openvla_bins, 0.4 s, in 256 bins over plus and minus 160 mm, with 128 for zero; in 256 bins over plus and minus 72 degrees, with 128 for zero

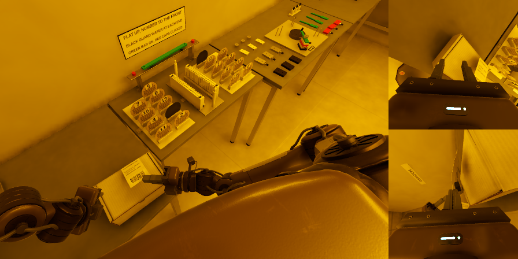R -165 172 663, -98 -1 18, 13 67 73, 0. L -307 228 597, -14 20 97, 25 -94 23, 42. Base. Camera 796, 0 -55 -83

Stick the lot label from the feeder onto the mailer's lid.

124 143 132 128 128 127 1 138 114 143 124 130 142 86 128 128 128
